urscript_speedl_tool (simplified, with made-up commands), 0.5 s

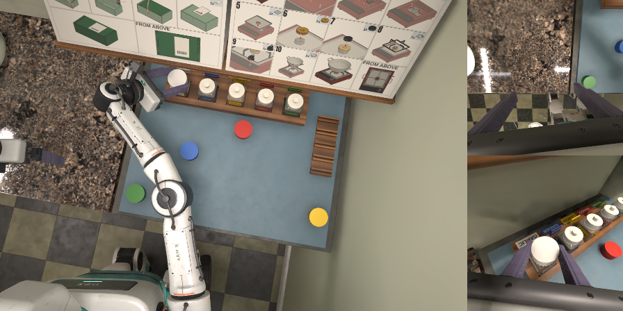R -163 1030 392, 56 69 45, 62 0 -78, 57. L -500 880 120, 0 100 0, 100 0 -2, 128. Base. Camera 1158, 1 99 15, 100 -1 0

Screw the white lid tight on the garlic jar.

right: speedl(in_tool([0.002, 0.001, -0.001, 0.08, 0.01, -0.08]), a=5)
right: rq_move(118)
left: speedl(in_tool([0.000, 0.000, 0.000, 0.00, 0.00, 0.00]), a=5)
left: rq_move(0)
set_base([0.000, 0.000, 0.000])
